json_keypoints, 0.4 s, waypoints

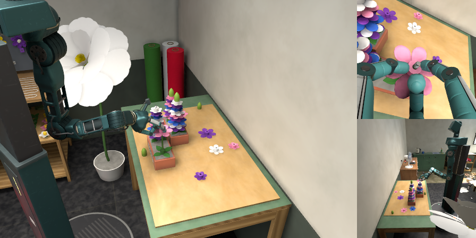R 390 -230 958, 66 -42 -62, -59 -80 -9, 23, tips 0 -22 143, 14 8 155, 19 -11 99. Base. Camera -346 -1027 1731, 61 57 -55, 68 -74 -1
{"arm": {"points": [310.6, -180.3, 1032.7, 402.7, -213.2, 959.9, 377.2, -247.5, 955.9], "thumb": [0.0, -22.2, 142.9], "index": [13.7, 7.9, 155.5], "middle": [18.5, -10.7, 99.1]}, "base": [0.0, 0.0, 0.000]}

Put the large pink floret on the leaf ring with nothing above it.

{"arm": {"points": [310.9, -178.1, 947.0, 398.2, -218.7, 874.1, 382.0, -240.8, 872.1], "thumb": [0.0, -10.3, 140.1], "index": [9.9, 5.8, 153.9], "middle": [18.6, -10.3, 99.1]}, "base": [0.2, 0.0, 0.000]}
